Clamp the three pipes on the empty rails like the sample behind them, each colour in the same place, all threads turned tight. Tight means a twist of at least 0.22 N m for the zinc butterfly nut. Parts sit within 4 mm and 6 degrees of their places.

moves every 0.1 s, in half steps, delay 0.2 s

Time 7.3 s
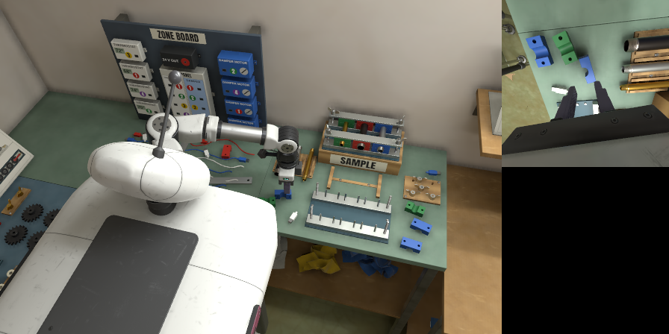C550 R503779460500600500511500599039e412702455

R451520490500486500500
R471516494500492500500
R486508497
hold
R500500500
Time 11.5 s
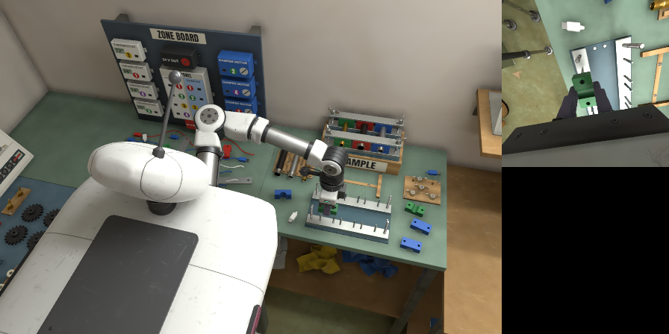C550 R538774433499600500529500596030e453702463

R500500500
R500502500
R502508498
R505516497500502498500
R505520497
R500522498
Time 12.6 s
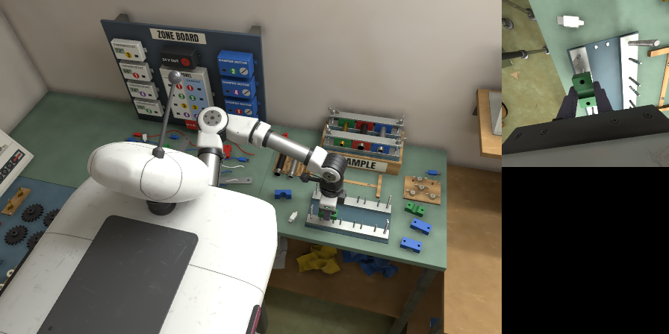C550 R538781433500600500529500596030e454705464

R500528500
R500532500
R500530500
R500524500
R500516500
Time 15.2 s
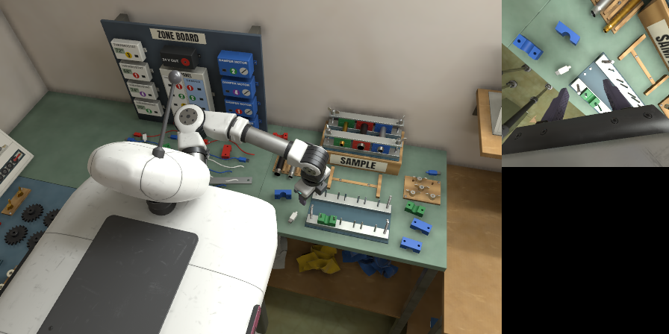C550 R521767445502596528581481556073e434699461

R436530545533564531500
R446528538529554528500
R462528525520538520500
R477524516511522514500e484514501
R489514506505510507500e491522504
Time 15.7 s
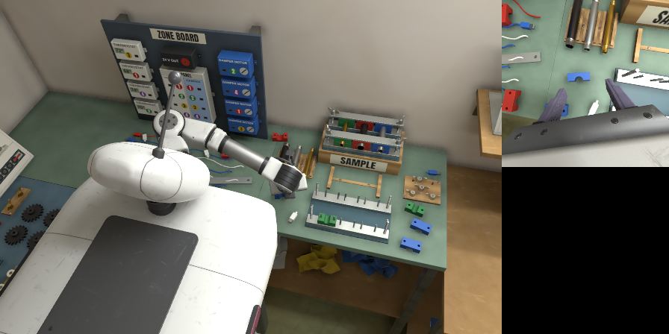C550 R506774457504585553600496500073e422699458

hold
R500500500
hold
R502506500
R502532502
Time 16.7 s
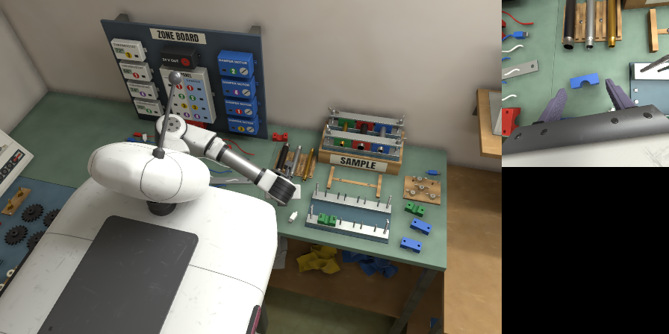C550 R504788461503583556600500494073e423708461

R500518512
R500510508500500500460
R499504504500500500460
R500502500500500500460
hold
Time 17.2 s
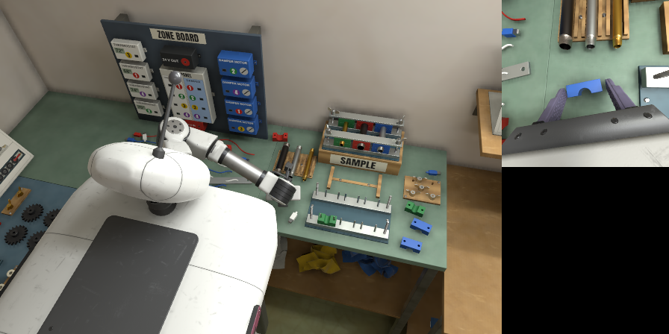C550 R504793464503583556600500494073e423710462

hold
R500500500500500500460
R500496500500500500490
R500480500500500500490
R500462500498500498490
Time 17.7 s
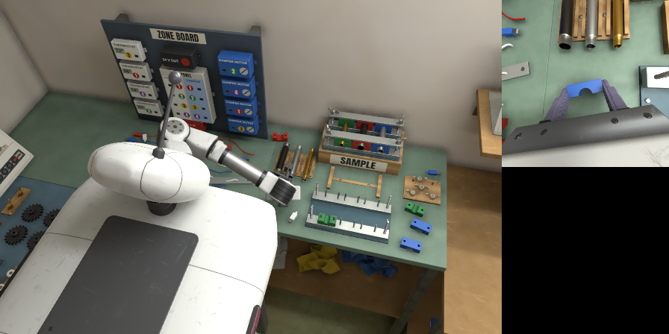C550 R504793464503583556600500494058e423710462

R496440499487496491500e456476477
R492432498473490482500e421488466
R486452497453482470500
R483480495435476459500
R483496493423472456500
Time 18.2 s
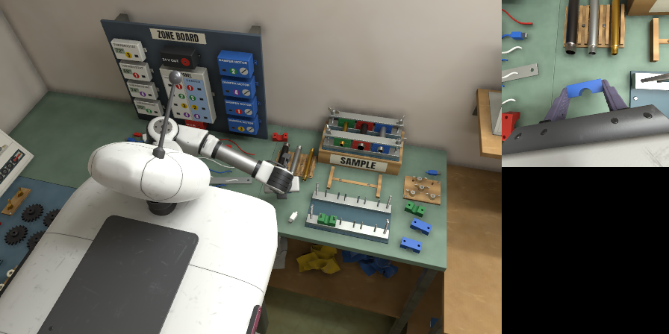C550 R503780463508589545600492499058e409708455

R483498493420470460500
R485500493425472467500
R485498493432476474500
R489498494448484484500
R493498496465490489500
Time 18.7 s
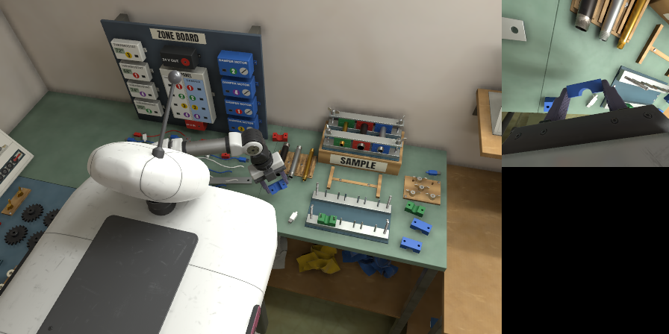C550 R499779462535593488588471537058e389730445

R496500497483496495500
hold
hold
hold
R498500500494498499500
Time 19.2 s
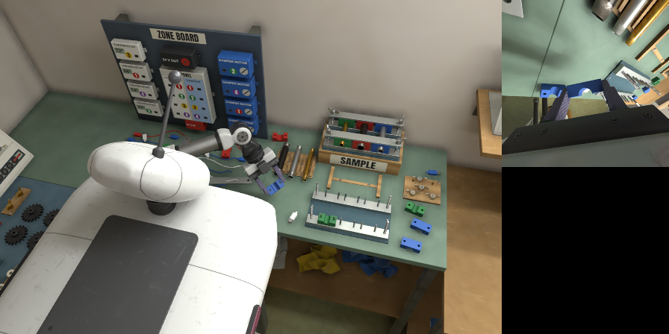C550 R497779461543586471584475548058e388735443

R496500499486496497500
R494498499476494495500
R494498499471492494500
R492498498465490493500
R490498498463490493500
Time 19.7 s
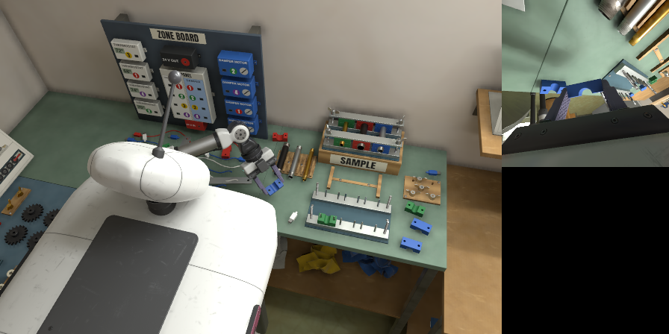C550 R496778461546580461581480555058e388739443

R490498498462492495500
R492500498462494495500
R492516498466494495500
R492534498472496497500
R496554499484498499500
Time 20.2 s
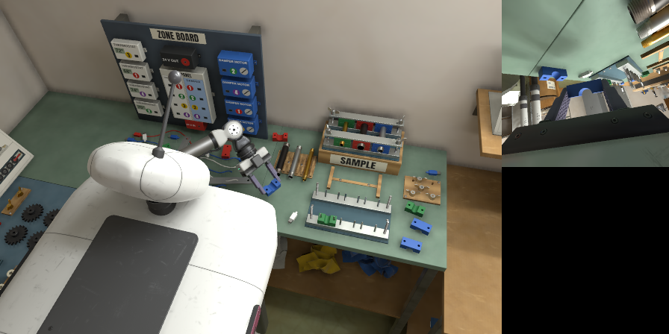C550 R494779461553561441576496564058e389748442

R500564500
R500556500
R500538500
R500522500
R500514502500498500500
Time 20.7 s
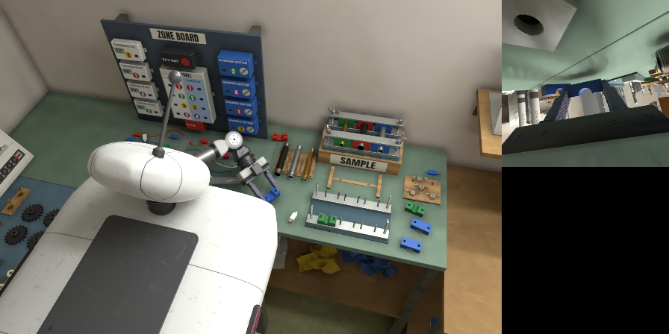C550 R493792461554556437576500565058e390756440

hold
hold
hold
R500500500500500500515
hold
hold
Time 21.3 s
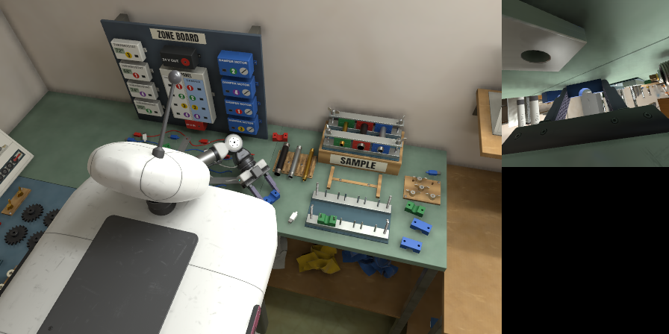C550 R493794461554556438575500566058e390757440

hold
hold
hold
R500490500
R500472500
R500452498500494512500
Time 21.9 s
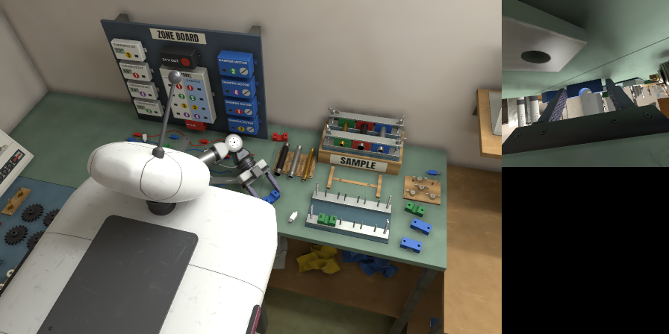C550 R493793461554556438575500566073e390756440

R500440498498482532500
R502448498498466553500
R502466498499454565500
R500486498501444569500
R500496500503438566500
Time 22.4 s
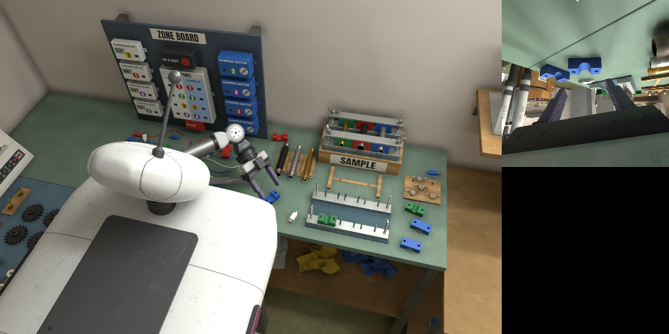C550 R494782460546572448556522580073e389736444

R500498500506434562500
R500498500511432559500
R498498502515428556500e546388505
R498500502519426551500e539438510
R498502502522428543500e533480517
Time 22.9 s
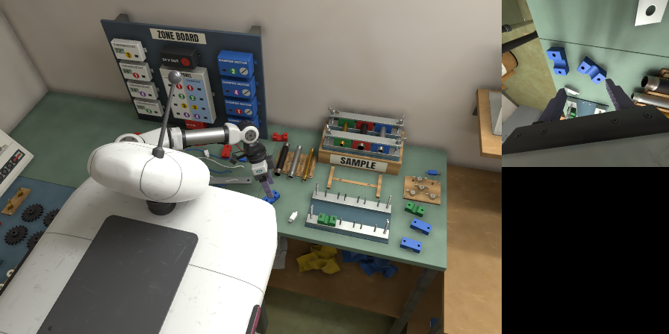C550 R493781460522594475487528595073e397704446

R500506502524434535500e533494521
R500514502521446527473e530502522
R500520502515464517500
R500518502509480508500
R498510500504492503500
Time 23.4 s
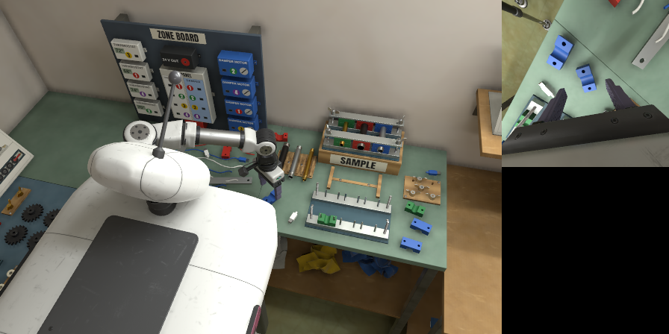C550 R493783461501600499437502578073e405701451

hold
hold
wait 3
R500512500500498500500
R500526500
R502538500
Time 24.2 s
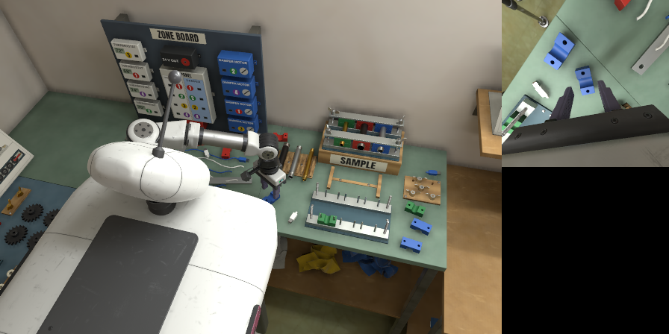C550 R493785461500600500435500576046e406701451

R502540500
R500536500
R500526500
R500514498
R500506500
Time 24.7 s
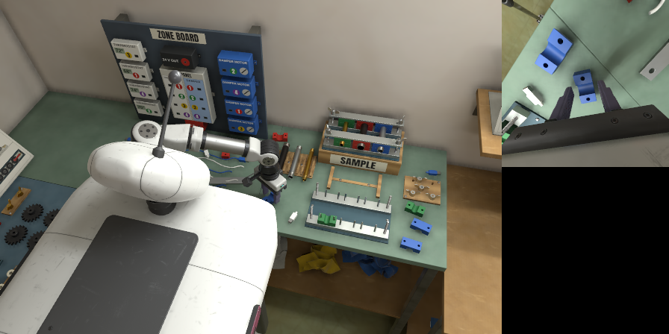C550 R493794461500600500434500575046e407706454

hold
R500500500500500500460
R500500500500500500460
R500500500500500500460
hold
R500500500500500500461
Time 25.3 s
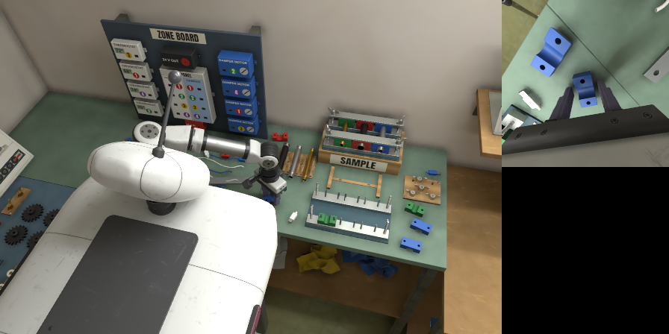C550 R493795461500600500434500575045e407706454

hold
R500496500
R500480498
R505460497
R522438490500508500500
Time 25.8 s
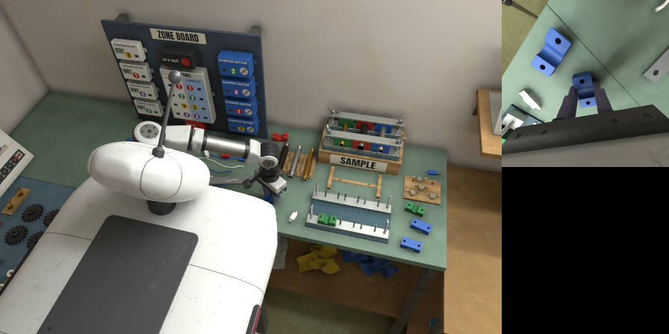C550 R493793461500600500434500575030e407705454

R545426480500518500500
R573434472500528500500e559482522
R592452467500534500500e578518540
R603470465498536500500e591534546
R606482468500538500500e604520539
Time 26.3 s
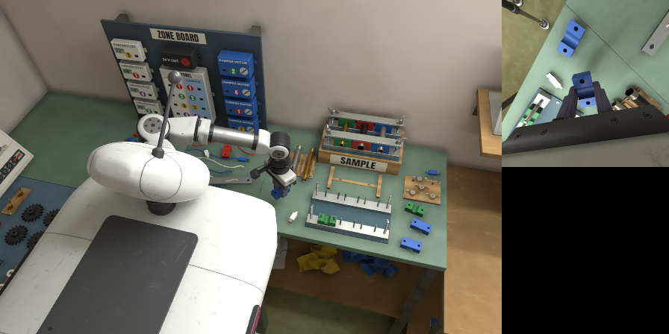C550 R507778455500600500448500585030e417701457

R609486473500540500500e612508530
R613488475500540500500e616508523
R614488482500538500500
R613488486500538498500
R612488489500540498500
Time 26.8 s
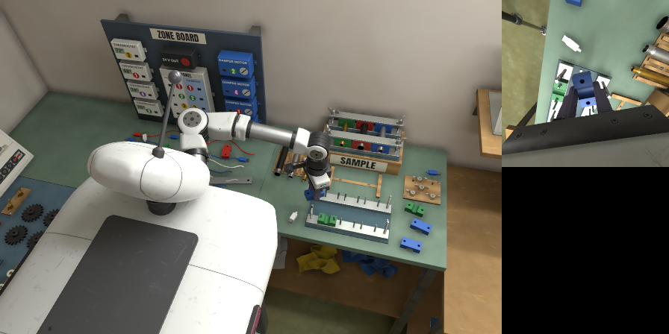C550 R538774448499600500483500599030e446705464

R613488494500540498500
R615492498500538500500
R614496502500536500500
R603508506500534498500
R586518507500528498500
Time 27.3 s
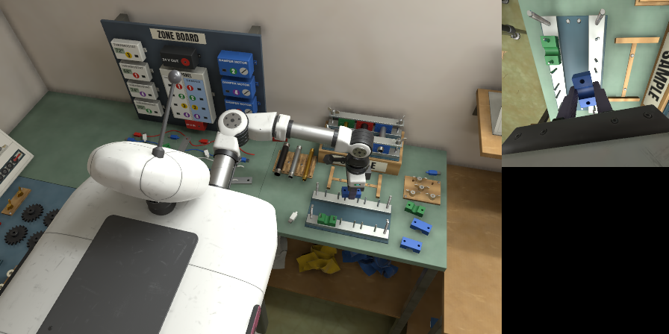C550 R567772446499600500517501598030e474708462

R556526507500518498500
R529528506500510498500
R509518504
hold
hold
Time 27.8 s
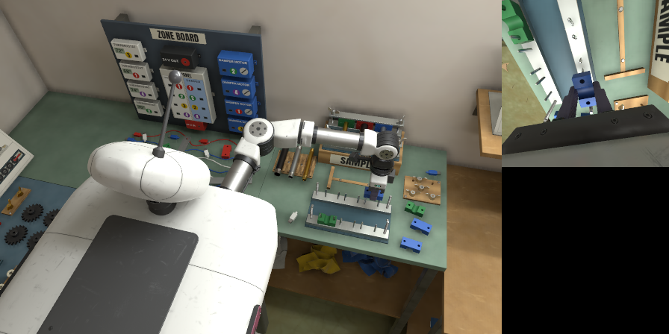C550 R577777447500600500529500596030e486714458

R500506500
R500512498
R500516498502500500500
R500516500
R500518500
R500520500
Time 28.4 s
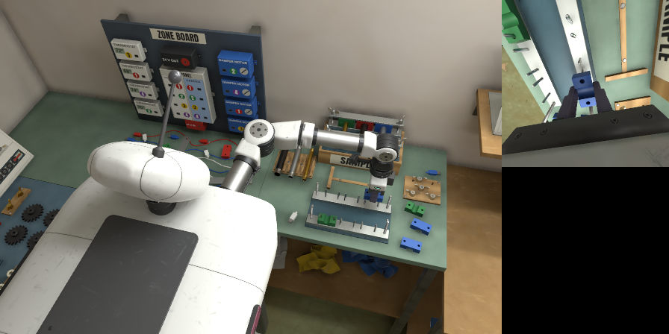C550 R577779447500600500529500596030e487715458

R500524500
R500528500
R500532500
R500530500
R500524500
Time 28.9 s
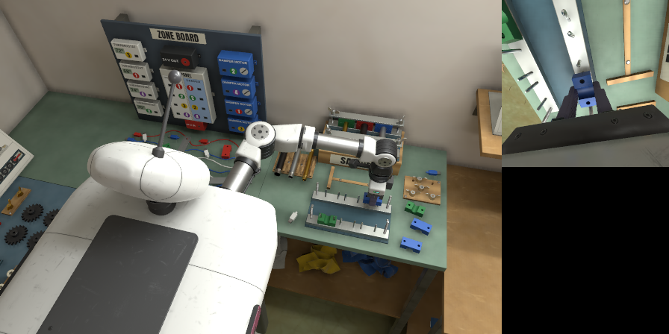C550 R577785447500600501529500596030e487718459

R500516500
hold
hold
R500502500500500500510
R500502500500500500509
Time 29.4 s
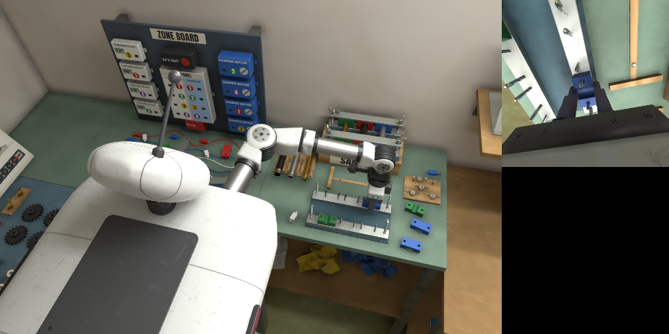C550 R577790447500600500529499596030e487720459

hold
hold
R500496500
R500478500
R498456500
R488428500
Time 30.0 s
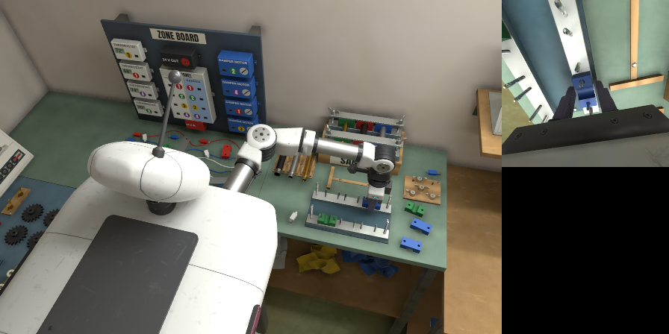C550 R577789447500600500529500596039e487719459

R474412499500498500508
R444414497
R415434496500498500500
R393462495500496500500
R385484496
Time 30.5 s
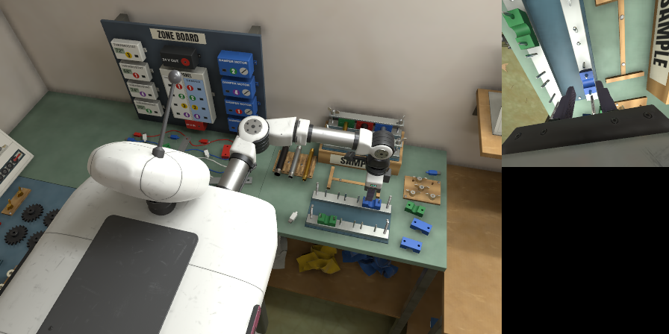C550 R569771446500600501528499596039e476708461

R383500493498496502500
R381506493498496502500
R381506495500496502500
R381506495500496502500
R381506493500496502500e382506489
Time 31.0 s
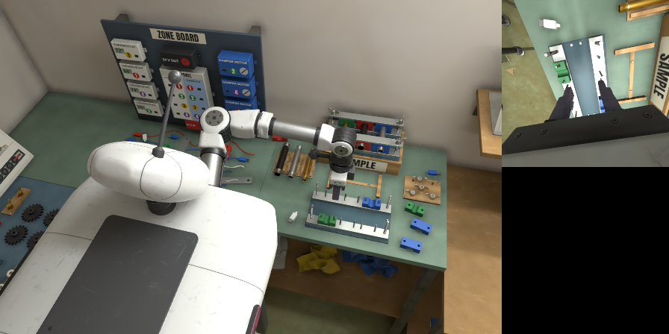C550 R540768445501600501525499597047e447704464

R381508493498496502500e380510480
R381508495498496500500
R381510495500496500500
R383518493500496502500
R389530492500496502500
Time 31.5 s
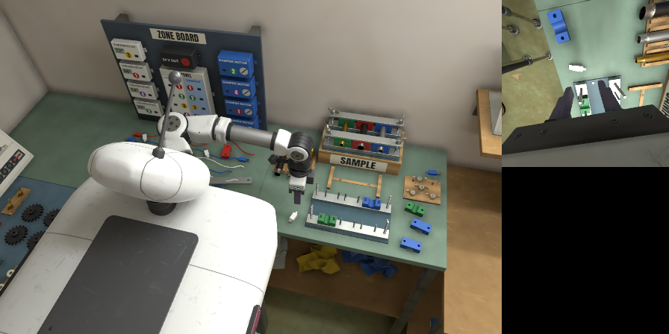C550 R510770444501600501522499598047e416705458

R409550494
R433562497
R464556499
R486542499
R496522499
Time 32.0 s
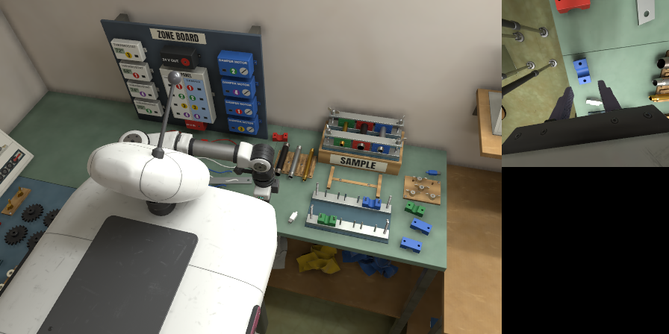C550 R487780443500600501520499598047e396712448

R500508500
R500500500500498500500
hold
hold
R500514500
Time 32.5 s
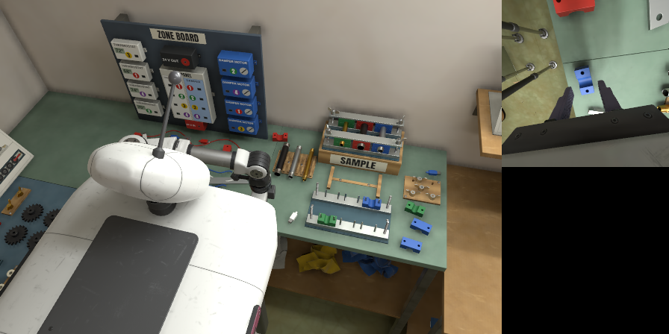C550 R486785443500600501519499598047e396713448

R498526500
R498536500
R498540500
R500536500
R502528500
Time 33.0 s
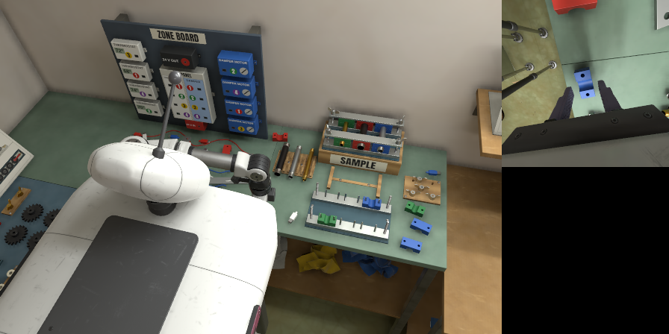C550 R485790443500600501519499598047e396716449

R500514500
hold
hold
R500500500500500500460
R500500500500500500460
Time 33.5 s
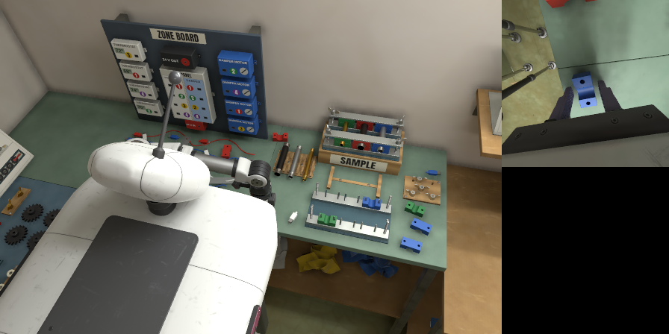C550 R485795443500600501519499598047e396718450

R500500500500500500460
R500500500500500500460
hold
hold
R502496500
R504482499
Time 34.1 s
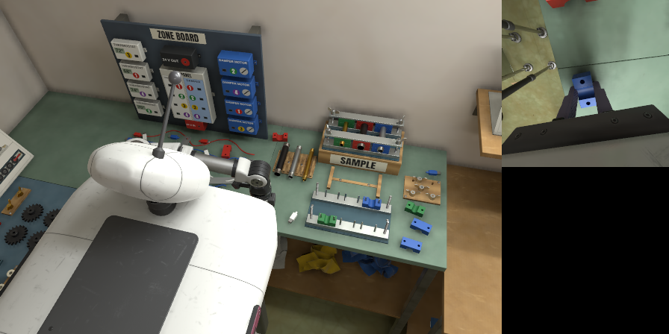C550 R485795443500600500519500598030e396718450

R509464494
R532454474
R558452456500502500500
R578460444500504500500
R588470444500504500500e612490555
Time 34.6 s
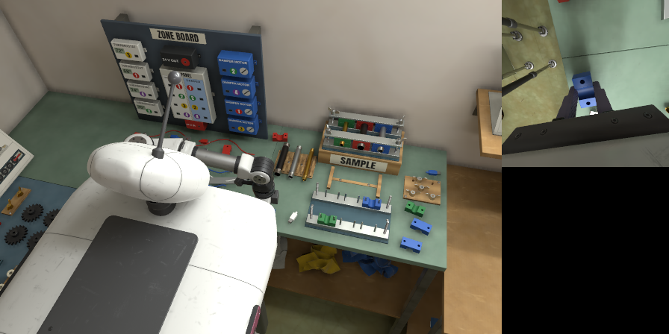C550 R492786438500600501519499598030e403713453

R596478446498504500500
R601482451498504500500
R606482460500504500500
R607482466500504500500
R607482472500504498500
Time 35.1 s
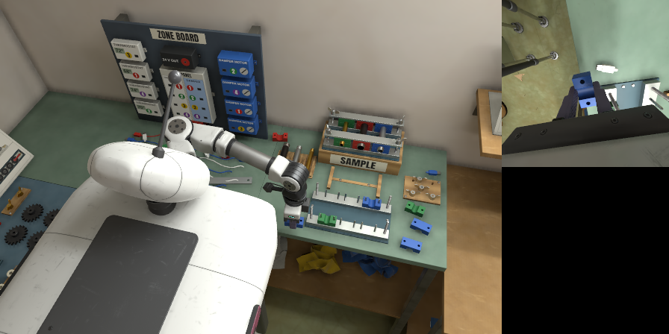C550 R516780425499600500523500597030e435710465

R608484479500504498500
R611484487500504498500
R613484496500504498500
R614484502500504498500
R611488508500504500500
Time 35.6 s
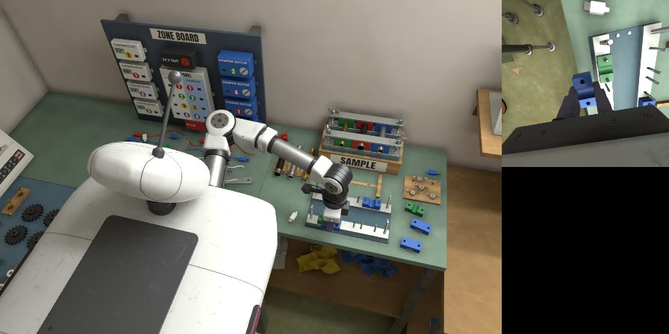C550 R544776420500600500526500597030e465709464

R601496514
R586504517500502498500
R560512514500502498500
R535518511500502498500
R513514507
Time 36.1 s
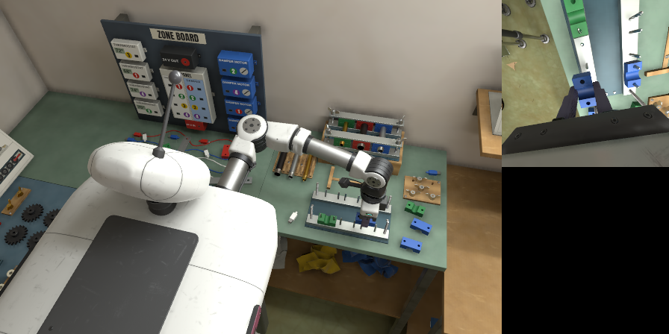C550 R568775422500600500528500596030e484711459

R504506503
hold
hold
R500506500
R500512500
R498516500
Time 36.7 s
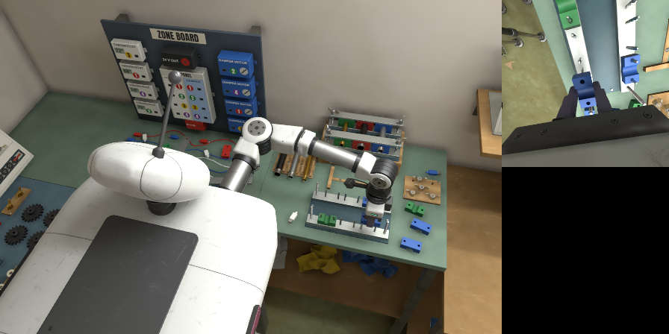C550 R570778423500600500529500596030e486712458

R498516500
R500516500500500498500
R500518500
R500524500
R500530500
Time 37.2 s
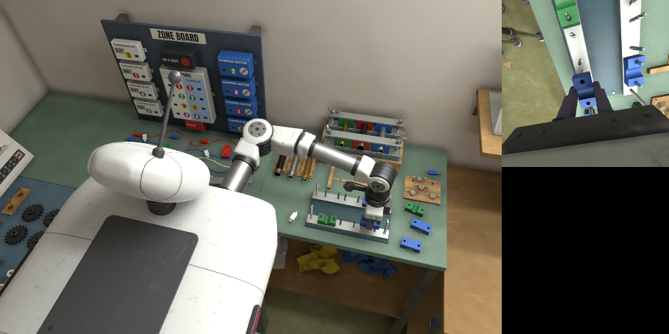C550 R570782423501600500529499596030e486714459

R500532500
R500530500
R500524500
R500516500
hold
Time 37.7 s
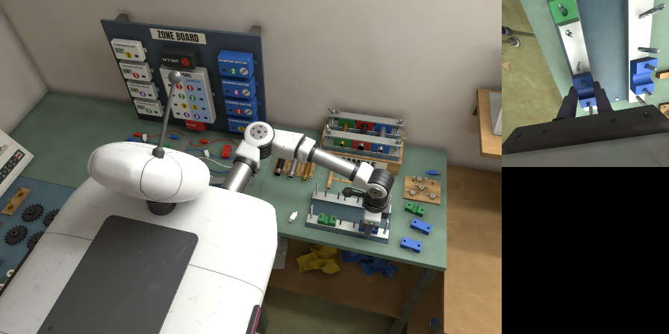C550 R570789423501600500529499596030e486718459

hold
R500502500500500500510
R500502500500500500508
hold
hold
R500496500
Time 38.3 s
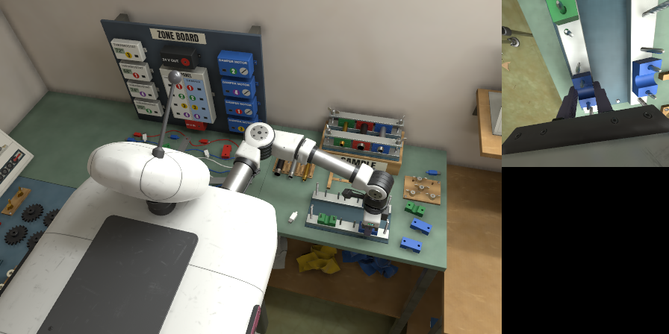C550 R570790423501600500529499596038e486718459

R500480500
R500460502
R491434515
R481420533
R466428561500498500500e448474514
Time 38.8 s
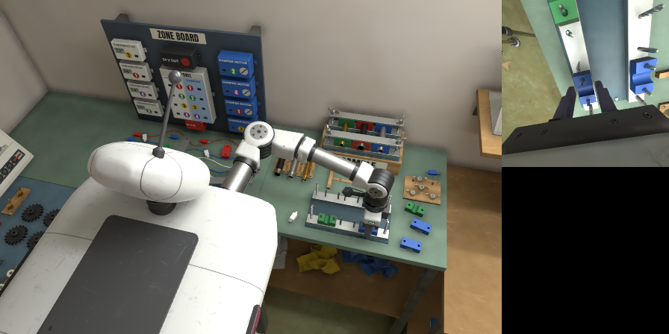C550 R569785423501600500529499596038e485714459

R455450583500496502500
R447476595500494502500
R444490599
R444498599500496500500
R443498601500496500500
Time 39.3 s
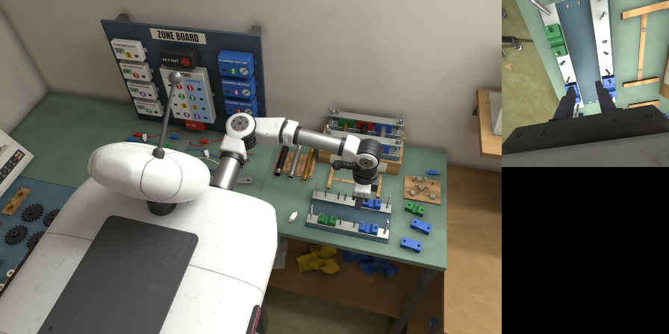C550 R559771442501600500526499597038e468710464

R443500601500496500500
R443500601500496500500
R444500599500494500500
R444498599
R443498601500496502500
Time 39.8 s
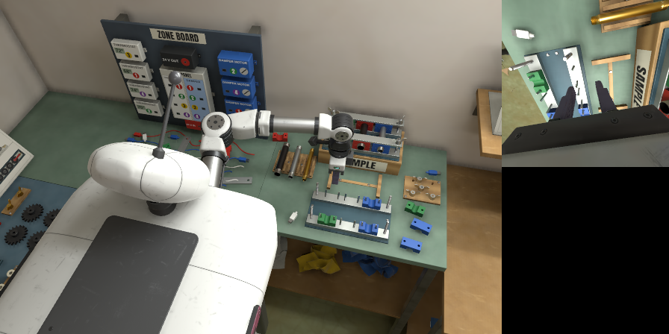C550 R545771468501600500523500597038e452712466

R443500601502496502500
R445500601502494500500
R444500599
R443500601500496500500
R444500599500496500500
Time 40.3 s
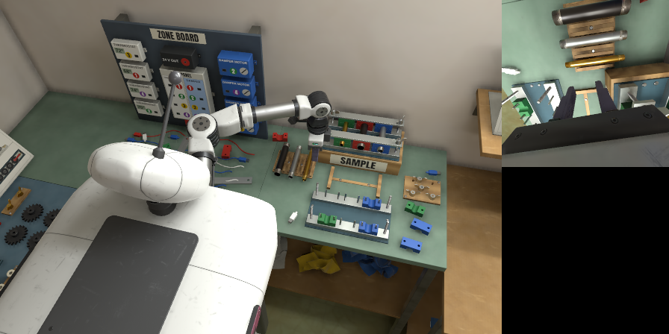C550 R531771494501600500518500598038e443713466

R445500601500494500500
R446502599
R446512597502496500500
R447526594502496500500
R456546577
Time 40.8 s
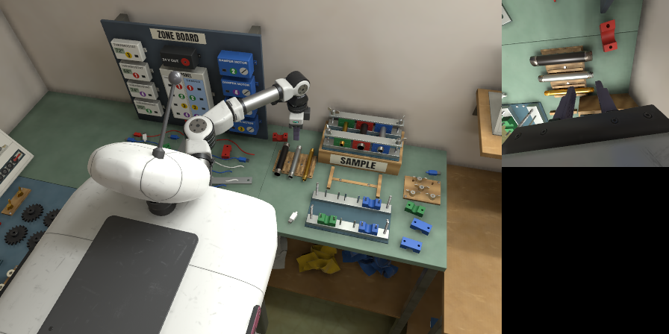C550 R517771519501600500515500599038e443716466

R471558555502498500500
R486554530
R493540513
R499522504
hold
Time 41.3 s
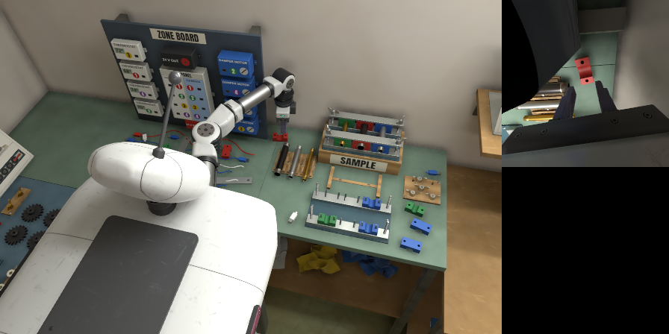C550 R509783534500600500513500599038e446723467

hold
hold
R500512498
R498526498500498500500
R496538499
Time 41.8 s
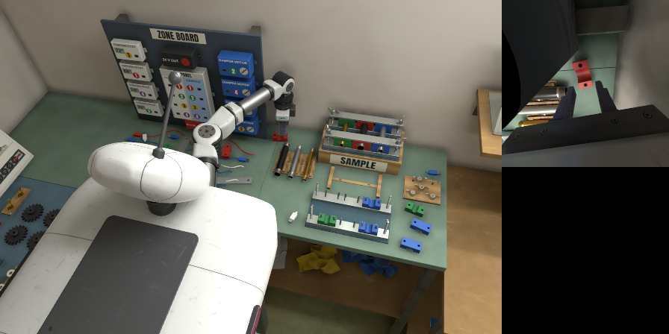C550 R509785535500600501513499599038e446724467

R498542500
R500536500
R500526500
R500514500
R500506500
